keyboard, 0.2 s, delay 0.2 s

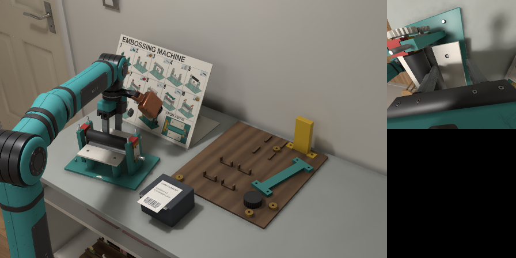R -302 1024 1436, -9 98 -20, 41 22 89, 64. Base. Camera 1117, -2 58 81, 100 3 0

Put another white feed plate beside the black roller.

> r3 z6
